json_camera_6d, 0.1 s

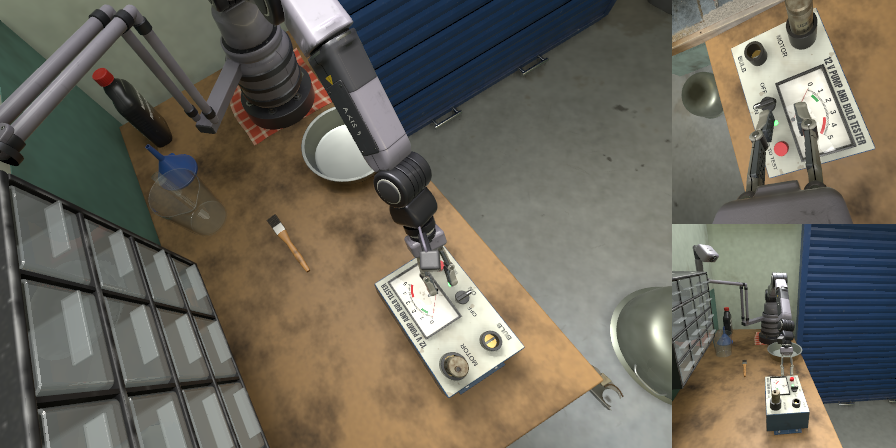R 172 94 543, 41 78 48, -89 45 3, 24. Camera 707, -17 -38 -91
{"arm": {"position": [0.172, 0.094, 0.543], "rotation": [0.189, 0.440, -0.878, -0.891, 0.453, 0.035], "gripper": 0.024}}

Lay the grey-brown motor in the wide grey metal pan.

{"arm": {"position": [0.168, 0.130, 0.525], "rotation": [0.148, 0.286, -0.947, -0.862, 0.506, 0.018], "gripper": 0.057}}
